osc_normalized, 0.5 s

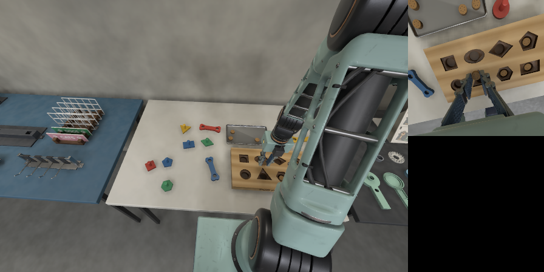R 377 -106 97, 1 0 -100, 1 -100 0, 23. Base. Camera -5 140 750, 61 4 -79, 7 -100 0

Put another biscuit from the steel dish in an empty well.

[-0.202, -0.038, -0.234, 0.000, 0.000, 0.000, 0.69, 0.000, 0.000, 0.000]
